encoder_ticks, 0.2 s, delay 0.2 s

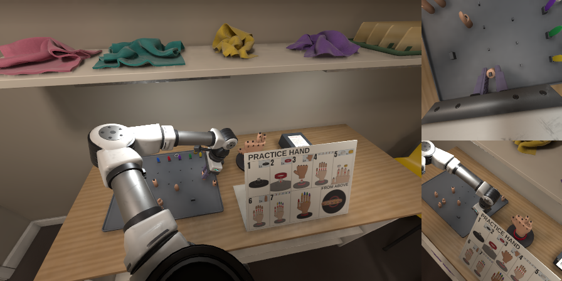R joints -35 101 107 113 92 94 -167, 667 -49 45, 0 42 -91, 100 0 0, 16. Torso joints 630. Base. Camera 253 -13 628, 73 -12 -67, -16 -99 0
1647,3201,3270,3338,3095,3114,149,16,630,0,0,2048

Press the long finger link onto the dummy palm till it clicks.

1634,3244,3233,3368,3110,3106,292,0,630,0,0,2048
